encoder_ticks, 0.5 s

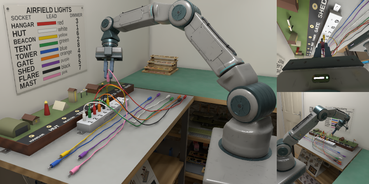R joints 34 44 23 64 10 92 -123, 611 -128 144, -15 49 -86, -96 -29 0, 10. Torso joints 390. Base. Camera 138 847 426, 31 -90 -31, -94 -33 0
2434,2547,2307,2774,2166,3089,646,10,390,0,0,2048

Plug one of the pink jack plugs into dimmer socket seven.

2460,2594,2329,2860,2197,3034,593,0,391,0,0,2048
